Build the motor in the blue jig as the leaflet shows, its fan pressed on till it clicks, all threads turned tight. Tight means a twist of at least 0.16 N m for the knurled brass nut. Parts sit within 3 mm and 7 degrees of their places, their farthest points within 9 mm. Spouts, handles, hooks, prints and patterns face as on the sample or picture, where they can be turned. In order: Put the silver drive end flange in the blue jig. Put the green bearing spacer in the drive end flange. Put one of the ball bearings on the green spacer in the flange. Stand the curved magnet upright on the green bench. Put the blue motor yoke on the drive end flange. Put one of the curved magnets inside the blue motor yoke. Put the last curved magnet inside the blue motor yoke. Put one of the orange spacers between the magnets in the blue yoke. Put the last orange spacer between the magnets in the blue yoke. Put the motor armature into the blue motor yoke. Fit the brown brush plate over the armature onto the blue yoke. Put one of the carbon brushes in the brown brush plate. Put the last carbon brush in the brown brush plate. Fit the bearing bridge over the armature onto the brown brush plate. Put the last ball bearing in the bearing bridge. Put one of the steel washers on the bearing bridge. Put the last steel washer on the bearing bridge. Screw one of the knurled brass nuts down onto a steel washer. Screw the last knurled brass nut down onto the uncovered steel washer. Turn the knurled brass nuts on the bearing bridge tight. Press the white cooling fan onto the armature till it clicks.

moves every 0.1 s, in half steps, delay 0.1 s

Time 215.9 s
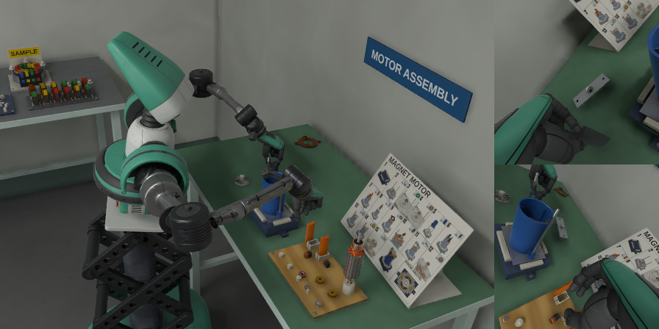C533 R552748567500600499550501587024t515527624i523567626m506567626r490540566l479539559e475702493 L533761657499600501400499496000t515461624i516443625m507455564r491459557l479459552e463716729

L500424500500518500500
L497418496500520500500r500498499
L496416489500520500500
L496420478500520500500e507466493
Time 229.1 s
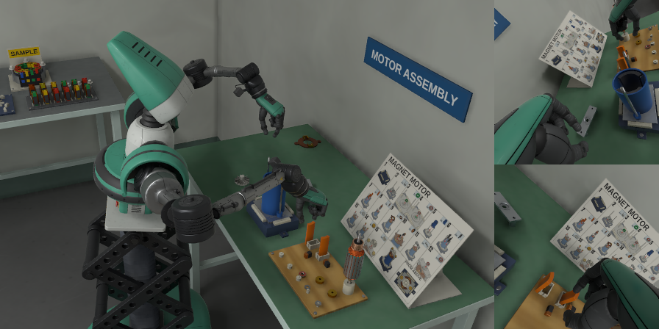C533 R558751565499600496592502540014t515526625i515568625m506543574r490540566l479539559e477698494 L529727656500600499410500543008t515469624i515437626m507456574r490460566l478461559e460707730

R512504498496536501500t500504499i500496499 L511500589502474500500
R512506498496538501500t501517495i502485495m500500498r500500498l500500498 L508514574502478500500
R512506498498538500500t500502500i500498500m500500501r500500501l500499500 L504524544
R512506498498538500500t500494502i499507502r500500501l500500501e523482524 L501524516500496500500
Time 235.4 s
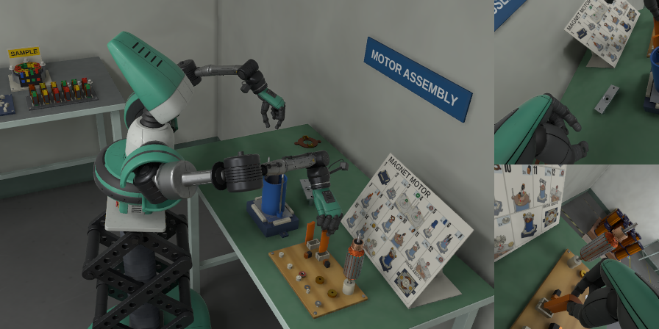C533 R572759564491599494548499412000t515538624i516557625m506544565r490541557l478541552e505688530 L532731674500600499403500526008t515469624i515437626m507456574r490460566l478461559e448710735

R498432502500466500500
R495436505500464500500m500501499r500501499
R491442514500464500500
R484450523500464500500
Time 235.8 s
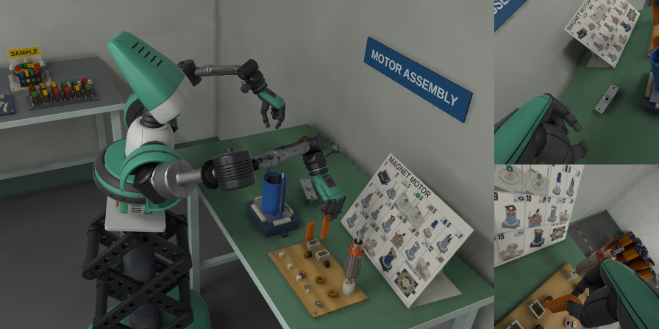C533 R571745564493599492568499427000t515538624i516557625m506545563r490542556l478542551e500683525 L532731674500600499403500526008t515469624i515437626m507456574r490460566l478461559e448710735

R480458532500464500500
R475464539500464500500
R472468546502464500500
R469472549502464500500e490496490
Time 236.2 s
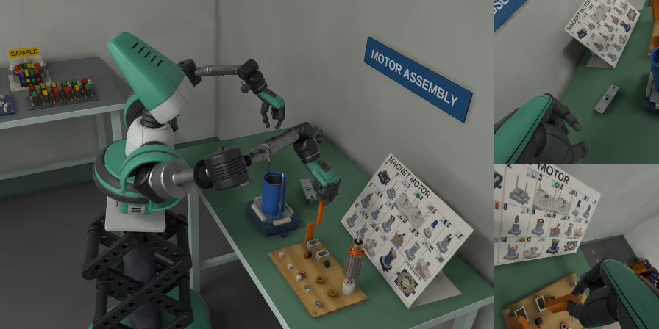C533 R567736572496599490585499448000t515538624i516557625m506546562r490543556l478542551e495679521 L532731674500600499403500526008t515469624i515437626m507456574r490460566l478461559e448710735

R466478554500464500500e495498495
R464480556500466500500
R464478558500464502500
R464478558500464502500
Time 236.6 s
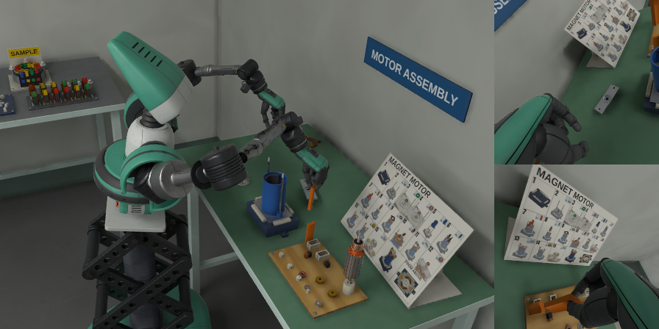C533 R560731583498599489596499472000t515538624i516557625m506546562r490543556l478542551e493678520 L532731674500600499403500526008t515469624i515437626m507456574r490460566l478461559e448710735

R464480558500464500500
R464480558502464500500
R464480556502464500500
R464480556500464500500
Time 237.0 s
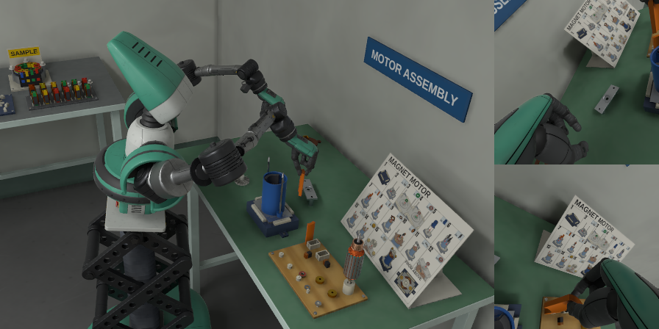C533 R552727596501599489600499499000t515538624i516557625m506546562r490543556l478542551e492675522 L532731674500600499403500526008t515469624i515437626m507456574r490460566l478461559e448710735

R464480556500464500500e504498509
R464480558502464502500e506500509
R464480556502464502500e506498511
R466478556500464500500e505494515
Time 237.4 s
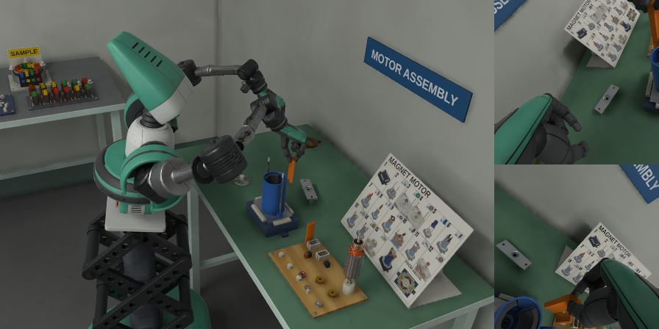C533 R545723609503599490597499526000t515538624i516557625m506546562r490543556l478542551e493674524 L532731674500600499403500526008t515469624i515437626m507456574r490460566l478461559e448710735

R472490544500472500500t503519493
R484510523500484500500
R494516509
hold
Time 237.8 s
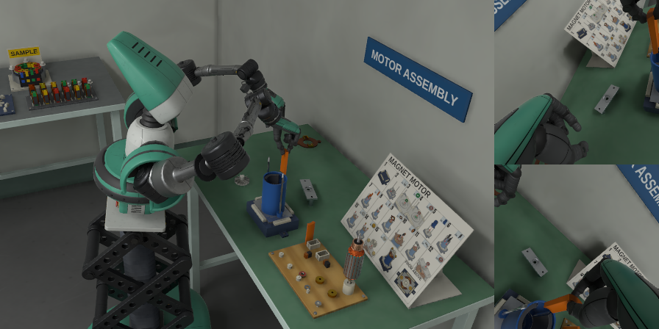C533 R540723617506599490591499542000t515538624i516557625m506546562r490543556l478542551e494673526 L532731674500600499403500526008t515469624i515437626m507456574r490460566l478461559e448710735

hold
hold
hold
R500504500502500500500
R500510500502500498500
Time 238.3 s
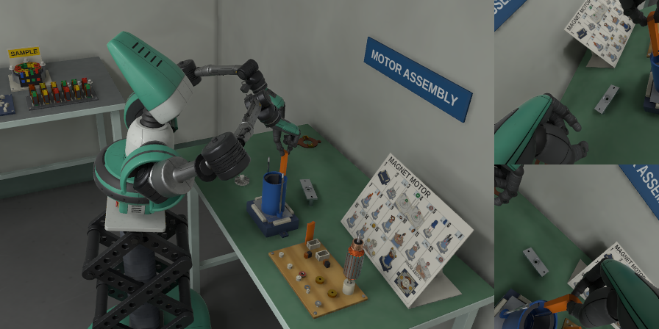C533 R540723617505599490591499542000t515538624i516557625m506546562r490543556l478542551e494674526 L532731674500600499403500526008t515469624i515437626m507456574r490460566l478461559e448710735

R500514500501500496500
R500516500
R498518500
R500520500
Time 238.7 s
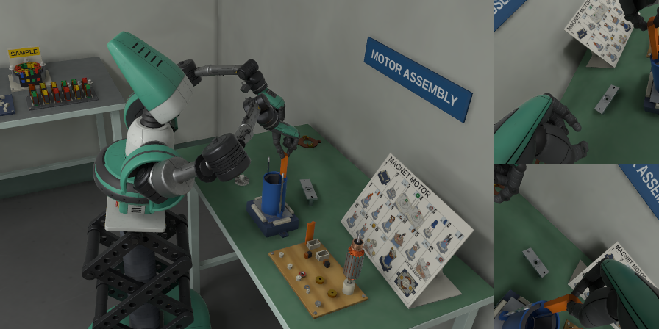C533 R540726617507599491591497542000t515538624i516557625m506546562r490543556l478542551e494674526 L532731674500600499403500526008t515469624i515437626m507456574r490460566l478461559e448710735

R500522500
R498520500
R498516498
R500514498
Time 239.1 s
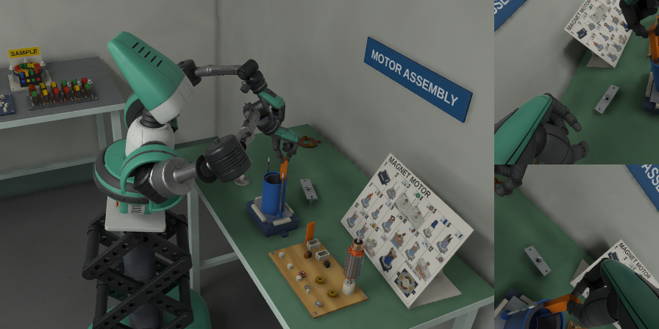C533 R540731617507599491591497542000t515538624i516557625m506546562r490543556l478542551e495675526 L532731674500600499403500526008t515469624i515437626m507456574r490460566l478461559e448710735

R500508500
hold
hold
hold
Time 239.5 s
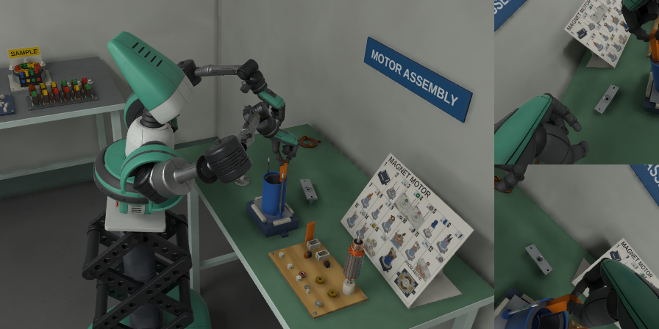C533 R540733617507599491591497542000t515538624i516557625m506546562r490543556l478542551e496676526 L532731674500600499403500526008t515469624i515437626m507456574r490460566l478461559e448710735

R500510500
R500522500
R500536500e512516500
R500544500
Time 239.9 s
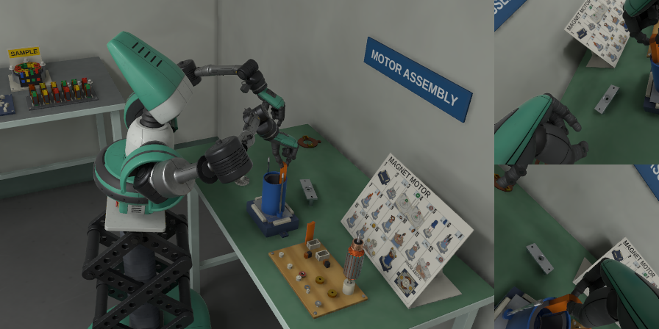C533 R540736617507599491591497542000t515538624i516557625m506546562r490543556l478542551e496676526 L532731674500600499403500526008t515469624i515437626m507456574r490460566l478461559e448710735

R500538498
R500524498
R498514500
R498510500
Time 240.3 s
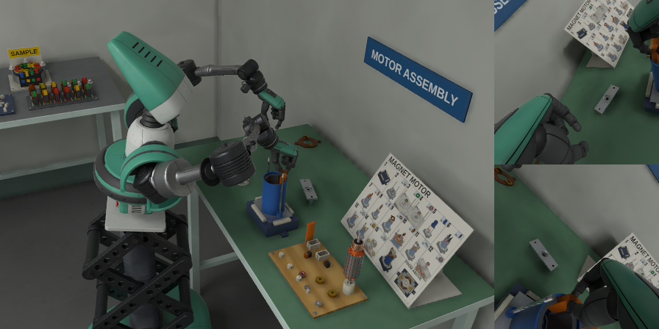C533 R540743617507599491591497542000t515538624i516557625m506546562r490543556l478542551e498679527 L532731674500600499403500526008t515469624i515437626m507456574r490460566l478461559e448710735

R500506500
hold
hold
Rt502510497i502491497
Rt499500500i500499500
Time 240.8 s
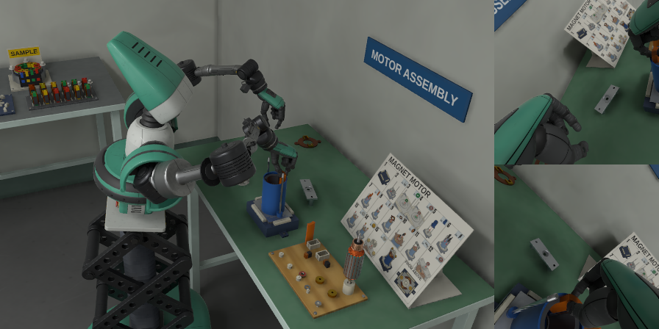C533 R540744617507599491591497542000t515538624i516557625m506546562r490543556l478542551e499679527 L532731674500600499403500526008t515469624i515437626m507456574r490460566l478461559e448710735

Rt500499500i500501500
Rt500499500i500502500
Rt500499500i499502500
Rt500498500i499503500
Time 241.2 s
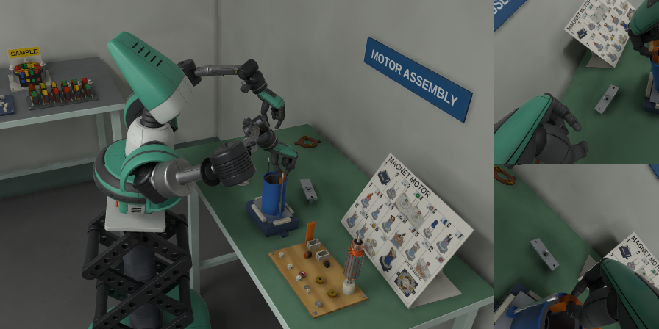C533 R540744617507599491591497542001t515536625i516559625m506546562r490543556l478542551e499679527 L532731674500600499403500526008t515469624i515437626m507456574r490460566l478461559e448710735

Rt500495500i499505500m500499504r500500503l500499503
Rm500500505r500499504
Ri500502500m500499504r500497504l501498506
Ri500499500m500497505r500498505l501499504
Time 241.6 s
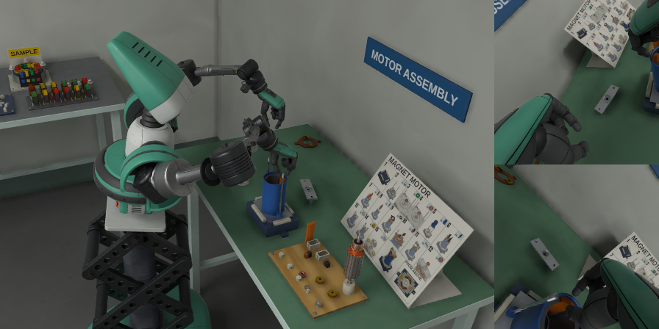C533 R540744617507599491591497542007t515532625i515564625m507545566r490542559l478541553e499679527 L532731674500600499403500526008t515469624i515437626m507456574r490460566l478461559e448710735

Ri500499500m500498505r500499505l500500503
Rr500501503l500500502
Rm500500502r500500502
Rm500500502r500500502
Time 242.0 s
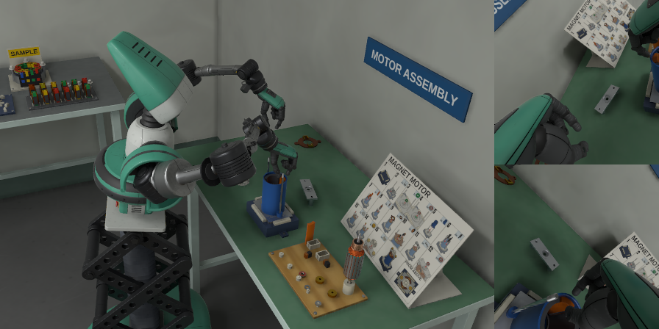C533 R540744617507599491591497542007t515531625i515564625m507543571r490540564l478540558e499679527 L532731674500600499403500526008t515469624i515437626m507456574r490460566l478461559e448710735

Rl500500501
R500492500t500497500i500502500
R500482500m499501501
R500468500500494500500l501499501
R500458500500484500500m500501501
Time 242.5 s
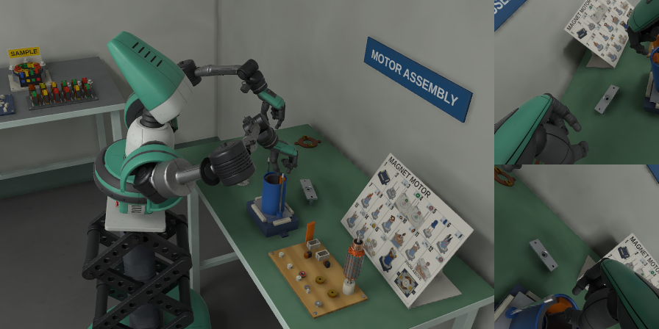C533 R540742617507599491590497543010t515528625i515565625m506543574r490540566l478540559e498679527 L532731674500600499403500526008t515469624i515437626m507456574r490460566l478461559e448710735

R503460495500474498500
R512476489500468498500
R523492483500464500500
R529502480498462502500e501538465
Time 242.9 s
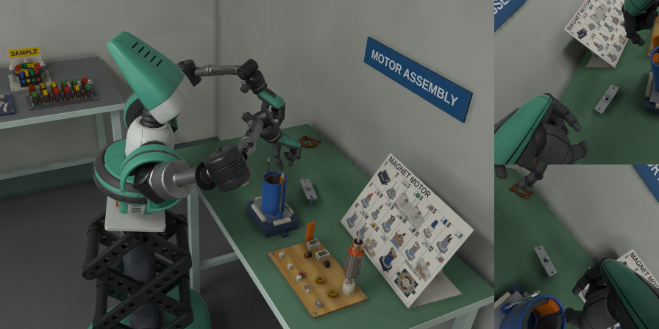C533 R542735615510599492580497560011t515528625i515566625m506544574r490540566l479539560e496679522 L532731674500600499403500526008t515469624i515437626m507456574r490460566l478461559e448710735

R530508478498462502500
R534510475500464500500
R534510475500464500500
R534514475500462500500
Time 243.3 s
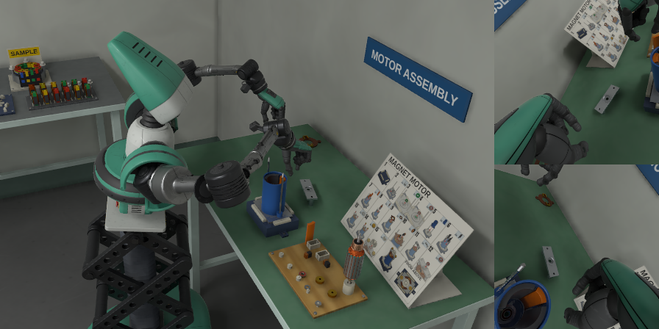C533 R549737610511599494561498579011t515528625i515566625m506544574r490540566l479539560e496687515 L532731674500600499403500526008t515469624i515437626m507456574r490460566l478461559e448710735

R534514475500462500500
R536516475500462500500e505522493
R535516473498462498500e506512501
R532516473498464498500e507510503
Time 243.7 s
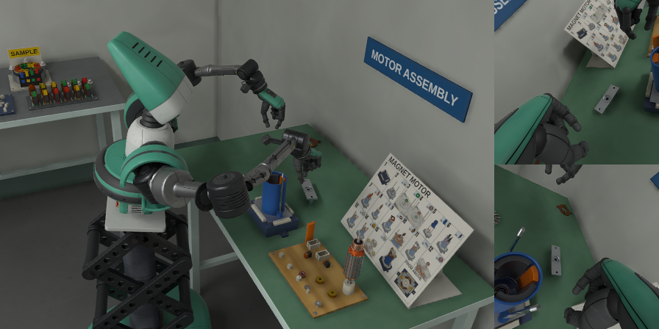C533 R556740605511599497536499593011t515528625i515566625m506544574r490540566l479539560e497693513 L532731674500600499403500526008t515469624i515437626m507456574r490460566l478461559e448710735

R527516472498464500500e510508508
R527518472500462500500e510510508
R525518473500462498500e512512510
R521518470498462500500e511506512
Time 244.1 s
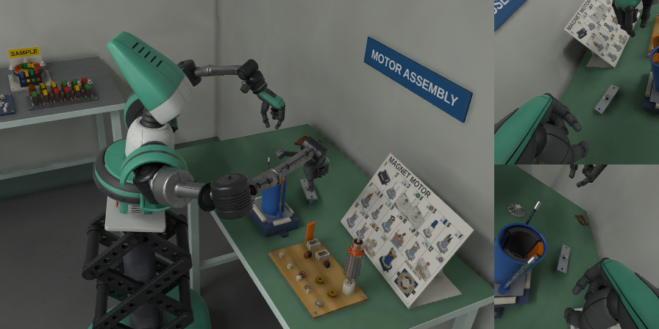C533 R563744599512599499510500600011t515528625i515566625m506544574r490540566l479539560e499695514 L532731674500600499403500526008t515469624i515437626m507456574r490460566l478461559e448710735

R517518470500462500500e513508514
R512520469500462500500e512518510
R506520468498462498500
R501524465498464498500
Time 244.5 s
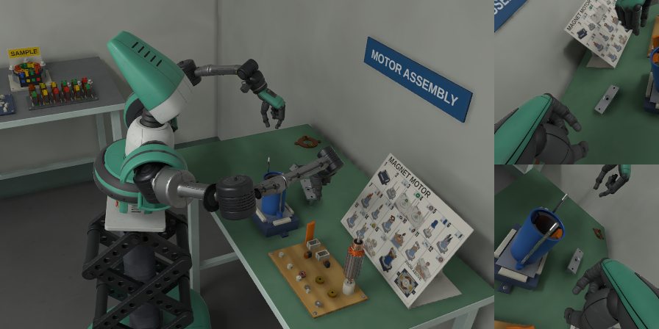C533 R566748593511599502481500598011t515528625i515566625m506544574r490540566l479539560e501698517 L532731674500600499403500526008t515469624i515437626m507456574r490460566l478461559e448710735

R495524466498464500500e506508509
R491526465498464500500e504502509
R487524464498462500500
R486526462498462500500
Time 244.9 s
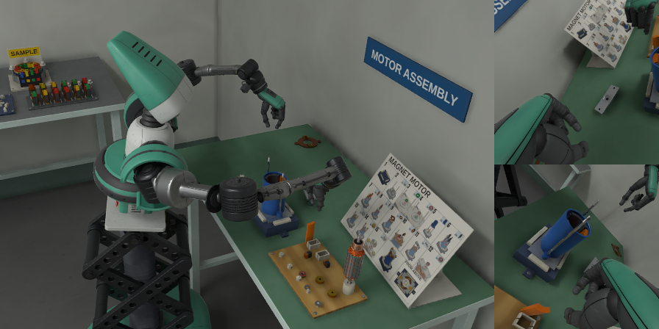C533 R564754585511599504456501590011t515528625i515566625m506544574r490540566l479539560e503700518 L532731674500600499403500526008t515469624i515437626m507456574r490460566l478461559e448710735

R490526469500470500500
R493528483500482500500
R497520493
R498510498498498500500
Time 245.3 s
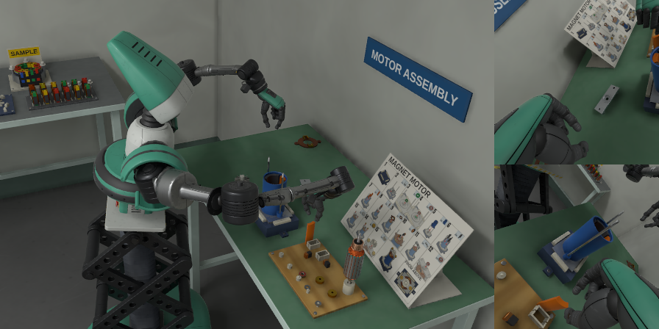C533 R562759580510599506439501580011t515528625i515566625m506544574r490540566l479539560e504703518 L532731674500600499403500526008t515469624i515437626m507456574r490460566l478461559e448710735

hold
hold
hold
R502508500
R502516498500500502500
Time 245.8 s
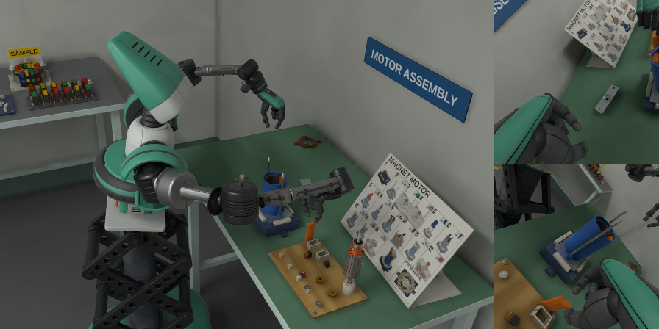C533 R562760580510599505439502579011t515528625i515566625m506544574r490540566l479539560e504703518 L532731674500600499403500526008t515469624i515437626m507456574r490460566l478461559e448710735

R500524498500498502500
R500528498
R500524500
R500514500
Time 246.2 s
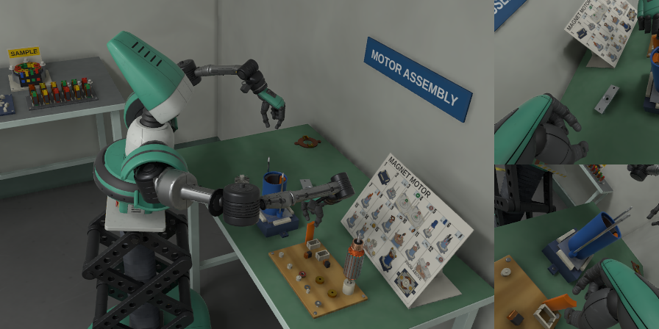C533 R562765580509599506438501579011t515528625i515566625m506544574r490540566l479539560e505705519 L532731674500600499403500526008t515469624i515437626m507456574r490460566l478461559e448710735

hold
hold
hold
Rt500506500i500495500
hold
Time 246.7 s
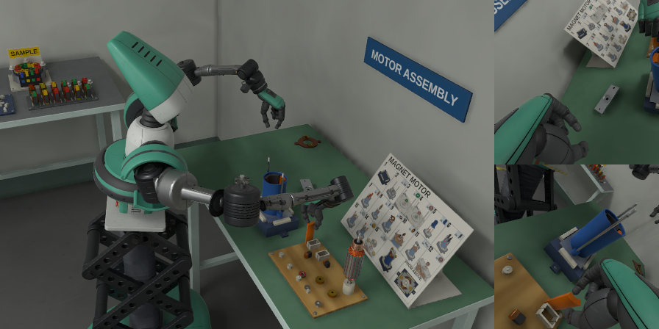C533 R562767580509599506438501579011t515528625i515566625m506544574r490540566l479539560e505705519 L532731674500600499403500526008t515469624i515437626m507456574r490460566l478461559e448710735

Rt500506500i500495500
Rt500506500i500495500
Rt500505500i500495500
Rt500506500i501494500
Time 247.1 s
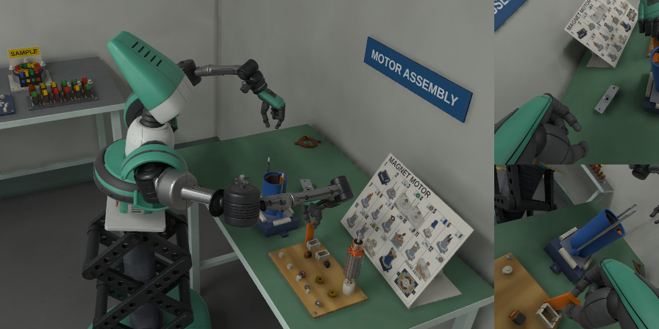C533 R562767580509599506438501579001t515535625i516560626m506544574r490540566l479539560e505705519 L532731674500600499403500526008t515469624i515437626m507456574r490460566l478461559e448710735

Rt501505498i501495498
Rt501512495i502488495m500500498r500500498l500500498
Rt502519492i503482492m500500497r500500497l500500497
Rt502520492i503481492m500500497l501500497
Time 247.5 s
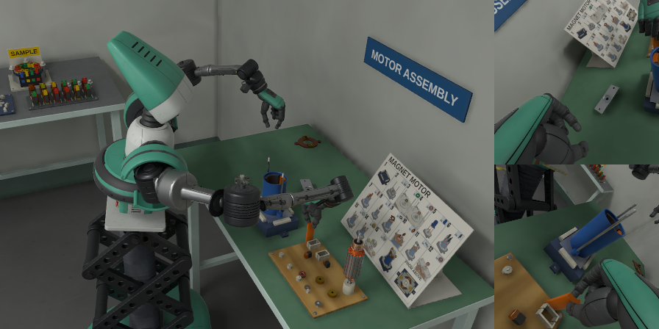C533 R562767580509599506438501579000t515537625i516557625m506544574r490540566l479539559e505705519 L532731674500600499403500526008t515469624i515437626m507456574r490460566l478461559e448710735

Rm500500497r500500497l501501497
Rm500500497r500500497
Rm500500497r500500497l500500498
Rm500500497r500500497l500500498
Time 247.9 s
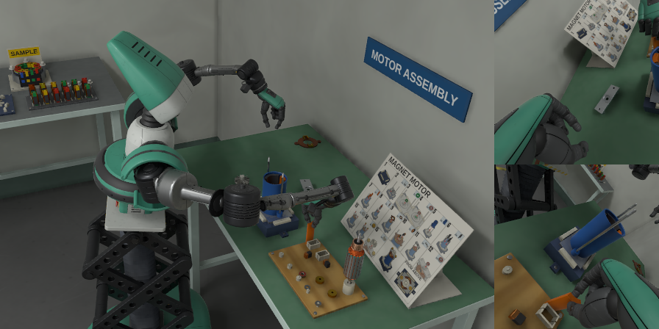C533 R562767580509599506438501579000t515538624i516557625m507544570r491540562l479540555e505705519 L532731674500600499403500526008t515469624i515437626m507456574r490460566l478461559e448710735

hold
R500492500t503519492m500500497r500501497l500501498e498492500
R500480500e498484502
R500464500502504502500m500500497r499501498l500501498
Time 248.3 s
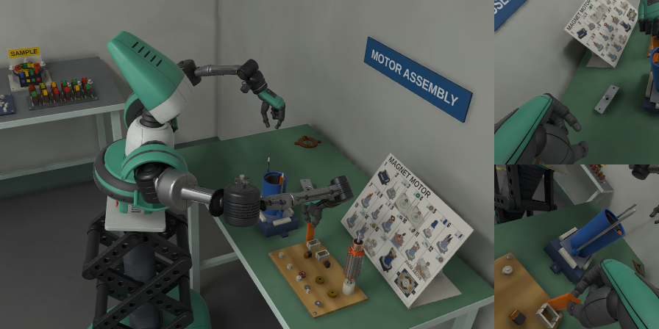C533 R562767580509599505438501579000t515538624i516557625m507544567r491540559l479540553e505705519 L532731674500600499403500526008t515469624i515437626m507456574r490460566l478461559e448710735

R500448500500512502500 L500498500
R498440500500520500500
R498436500500530500500m500501499r500502499l500501499
R498436500500536500500
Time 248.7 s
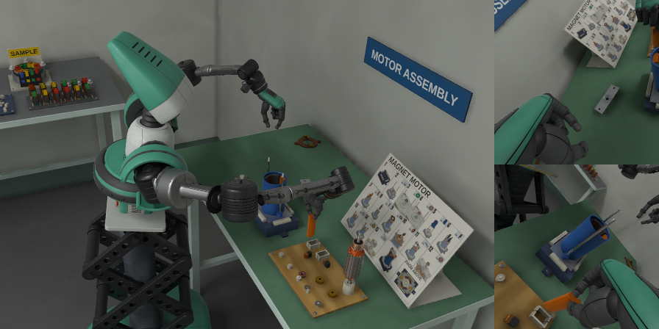C533 R562757580509599505445501584000t515538624i516557625m507544564r490541557l479541551e503700517 L532731674500600499403500526008t515469624i515437626m507456574r490460566l478461559e448710735

R498436500500538500500
R496440501500538500500
R494442503500538500500
R489446506500538500500
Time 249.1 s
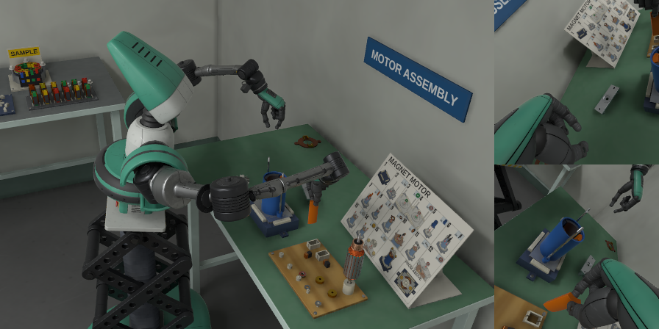C533 R562743580510599502470501595000t515538624i516557625m507545563r490543556l478542550e497695512 L532731674500600499403500526008t515469624i515437626m507456574r490460566l478461559e448710735

R485452509500538500500
R478458510502538500500
R472464514502538502500
R467470517500538502500
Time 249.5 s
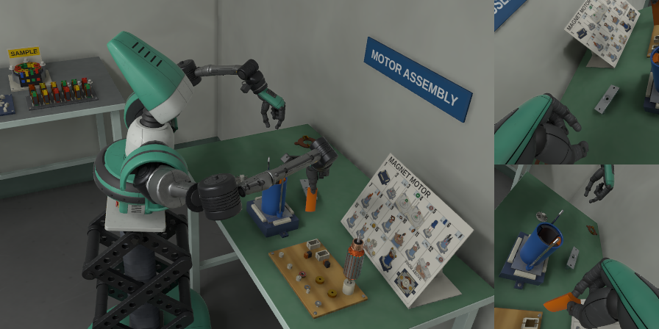C533 R559733581511599500499501600000t515538624i516557625m507545563r490543556l478542550e490691507 L532731674500600499403500526008t515469624i515437626m507456574r490460566l478461559e448710735

R461476520498538500500
R456480523500538500500
R450484524500538500500
R448488524500538502500
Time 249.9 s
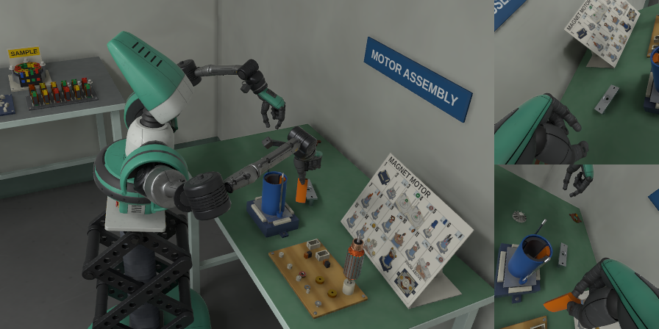C533 R551727585510599497527500596000t515538624i516557625m507545563r490543556l478542550e483687503 L532731674500600499403500526008t515469624i515437626m507456574r490460566l478461559e448710735

R446492527500538502500
R445494531500538502500
R447492531500538500500
R449492532500538500500
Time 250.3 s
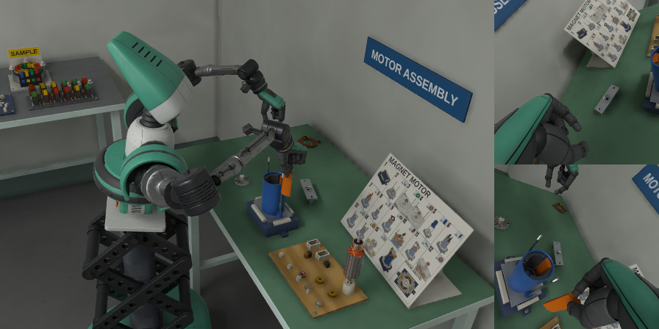C533 R540725591509599494553500585000t515538624i516557625m507545563r490543556l478542550e477682502 L532731674500600499403500526008t515469624i515437626m507456574r490460566l478461559e448710735

R452492534498538502500
R458490537498538502500e489448537
R465488539500538502500
R474486546500538502500
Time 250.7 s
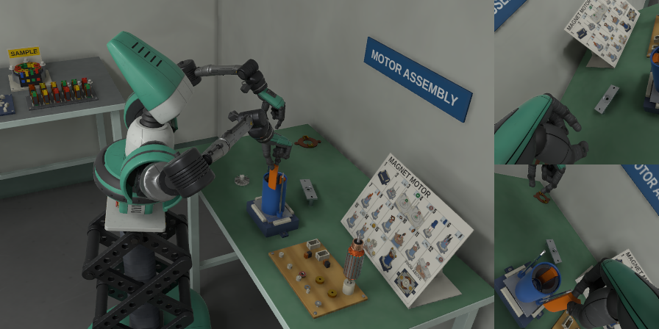C533 R530723598507599491574501567000t515538624i516557625m507545563r490543556l478542550e473672507 L532731674500600499403500526008t515469624i515437626m507456574r490460566l478461559e448710735

R486484552500540500500e508444572
R495492548500532500500e522466561
R499508529500518500500e523490534
R500516510500508500500e515502513
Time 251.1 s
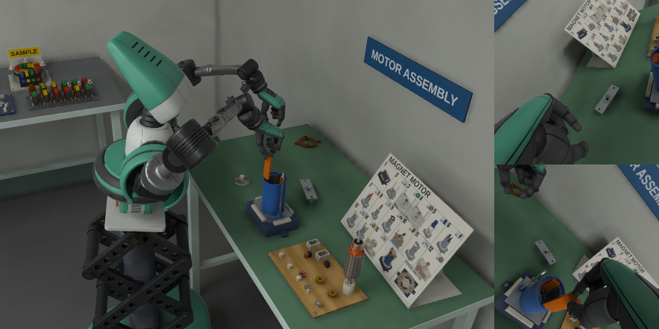C533 R526721609504599490589500545000t515538624i516557625m507545563r490543556l478542550e475661520 L532731674500600499403500526008t515469624i515437626m507456574r490460566l478461559e448710735

hold
hold
hold
hold
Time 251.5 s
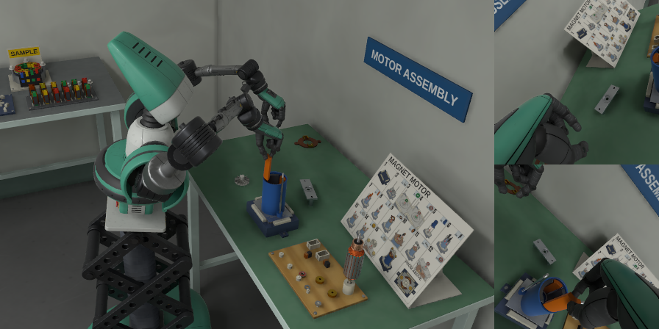C533 R526723610504599490591500541000t515538624i516557625m507545563r490543556l478542550e477661522 L532731674500600499403500526008t515469624i515437626m507456574r490460566l478461559e448710735

hold
R500506500503502495500
R500514500505502493500e507508495
R500518498503502495500e515514493
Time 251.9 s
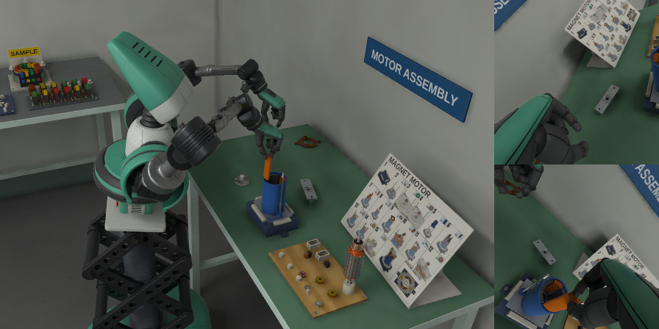C533 R526724610505599491591499541000t515538624i516557625m507545563r490543556l478542550e476661522 L532731674500600499403500526008t515469624i515437626m507456574r490460566l478461559e448710735

R500522498e516514497
R500524500500500498500e516512499
R498524502e518514499
R498520500e518514499
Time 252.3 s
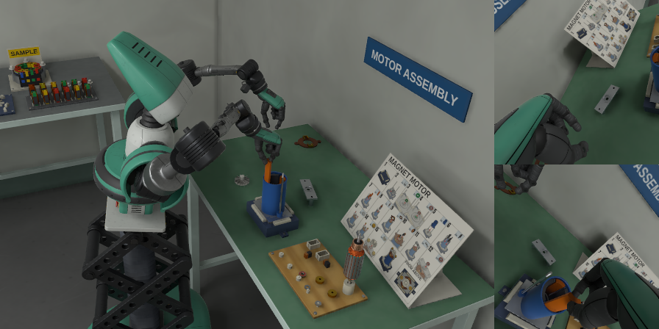C533 R526728610508599492591496540000t515538624i516557625m507545563r490543556l478542550e480664521 L532731674500600499403500526008t515469624i515437626m507456574r490460566l478461559e448710735

R500516500e514512497
R500508500e508506498
hold
hold
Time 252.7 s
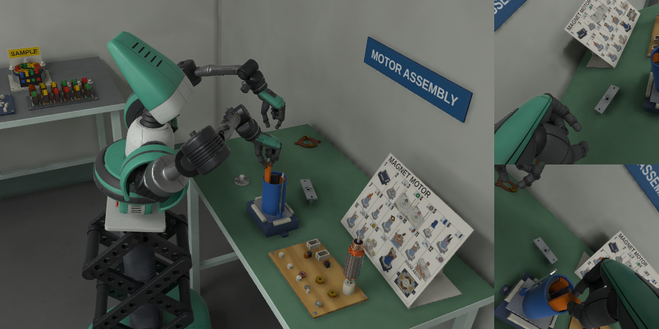C533 R526732610508599492591496540000t515538624i516557625m507545563r490543556l478542550e483666521 L532731674500600499403500526008t515469624i515437626m507456574r490460566l478461559e448710735

hold
R500510500e508506500
R500522500e516514501
R502538500e525522501
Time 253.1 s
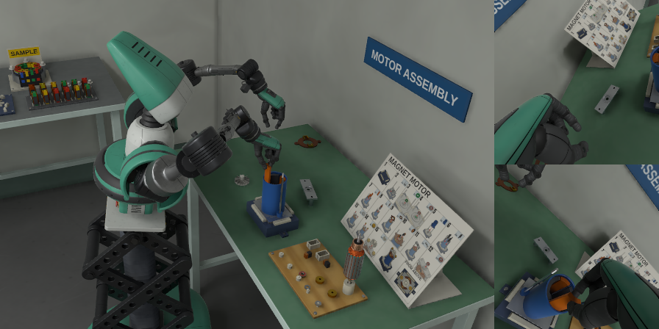C533 R526733610508599492591496540000t515538624i516557625m507545563r490543556l478542550e483667521 L532731674500600499403500526008t515469624i515437626m507456574r490460566l478461559e448710735

R502546500e525522503
R500540500e521518504
R498530500t504518493i504480492e517516503
R500518500e514516499
